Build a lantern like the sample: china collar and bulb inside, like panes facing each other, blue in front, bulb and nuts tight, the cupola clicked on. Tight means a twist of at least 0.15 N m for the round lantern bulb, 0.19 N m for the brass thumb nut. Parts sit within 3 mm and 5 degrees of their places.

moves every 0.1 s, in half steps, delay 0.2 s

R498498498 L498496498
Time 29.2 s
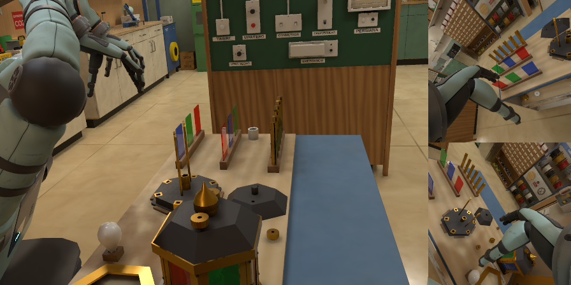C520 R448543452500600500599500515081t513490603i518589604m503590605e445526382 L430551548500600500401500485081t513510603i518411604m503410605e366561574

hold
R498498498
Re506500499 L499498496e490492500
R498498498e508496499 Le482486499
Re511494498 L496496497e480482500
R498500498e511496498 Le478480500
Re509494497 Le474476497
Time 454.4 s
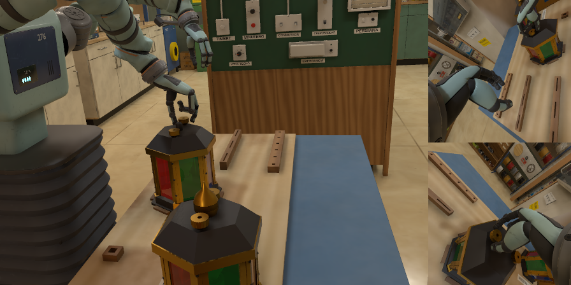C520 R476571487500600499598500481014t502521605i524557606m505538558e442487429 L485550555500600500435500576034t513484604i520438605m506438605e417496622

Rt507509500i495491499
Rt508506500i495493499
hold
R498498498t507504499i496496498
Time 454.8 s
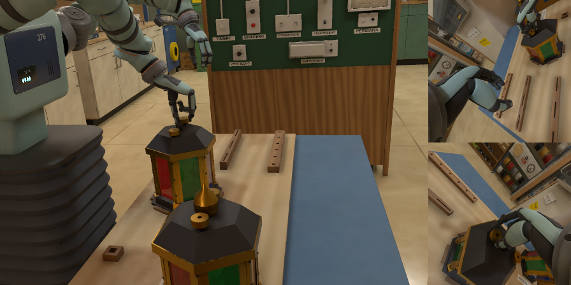C520 R476571487500600499598500480002t500529605i525549605m505538558e442487429 L485550555500600500435500576034t513484604i520438605m506438605e417496623

Rt508503499i495496498
Rt509503499i494496498
Rt510504499i494496498
Rt510505498i494495497
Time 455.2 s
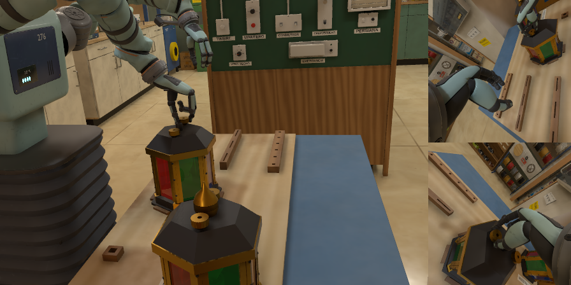C520 R476571487500600499598500481006t503527604i522551606m505538558e442488429 L485550555500600500435500576034t513484604i520438605m506438605e417496622

Rt510507498i495494498
Rt509508498
Rt505500500i498501500
Rt503497500i498503500
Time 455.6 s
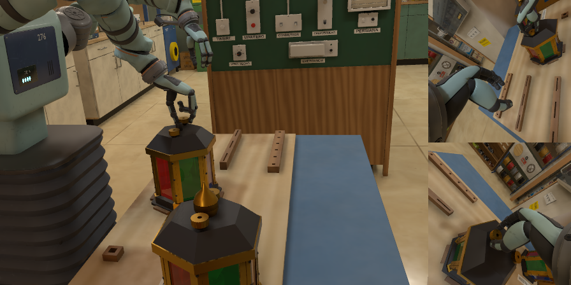C520 R476571487500600499598500481011t510523604i514555606m505538558e442488429 L485550555500600500435500576034t513484604i520438605m506438605e417496623

Rt502495500i499504500
Rt499496500i501503500
Rt492498500i507501500
Rt486503500i512497500
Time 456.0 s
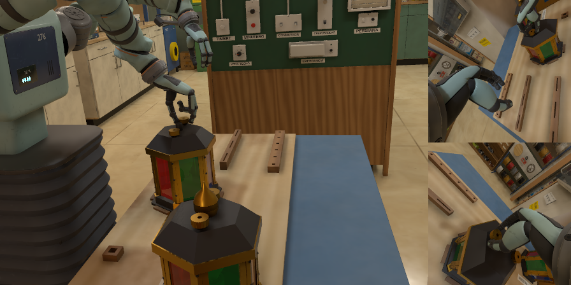C520 R476571487500600499598500481016t514520605i512558606m505538558e442488429 L485550555500600500435500576034t513484604i520438605m506438605e417496623

Rt485507500i513494500
Rt491508499i508493499
Rt499509499i501492499
Rt506509499i496491498
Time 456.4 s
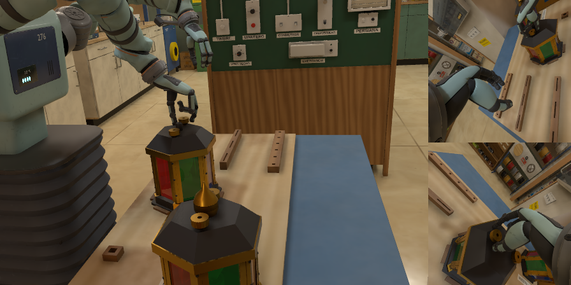C520 R476571487500600499598500481012t499522605i526555606m505538558e442488429 L485550555500600500435500576034t513484604i520438605m506438605e417496622

Rt507509499i494491498
Rt507505500i496495499
Rt507504500i496495499
Rt508503499i496495498
